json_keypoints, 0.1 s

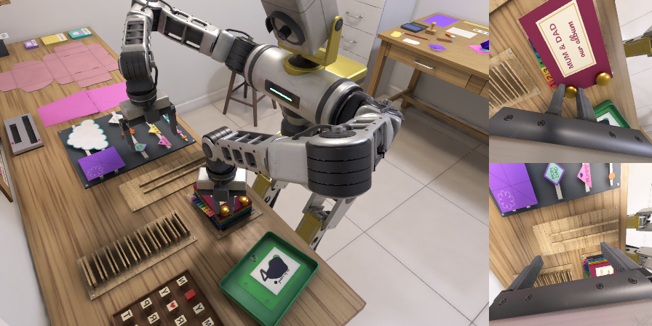R 376 -205 157, 0 0 -100, -100 7 0, 110. L 333 45 62, 0 0 -100, -74 67 0, 23. Base. Camera 625 476 697, -47 -56 -68, -77 64 0
{"right": {"points": [376.8, -204.4, 276.6, 441.3, -209.0, 156.4, 311.6, -200.5, 156.8]}, "left": {"points": [332.9, 44.9, 181.6, 317.4, 59.4, 61.6, 349.2, 30.6, 61.7]}, "base": [0.0, 0.0, 0.000]}

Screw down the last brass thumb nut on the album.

{"right": {"points": [376.8, -204.2, 276.6, 441.3, -209.0, 156.4, 311.6, -200.5, 156.7]}, "left": {"points": [332.9, 45.2, 181.9, 328.4, 60.3, 61.8, 338.3, 29.8, 61.9]}}
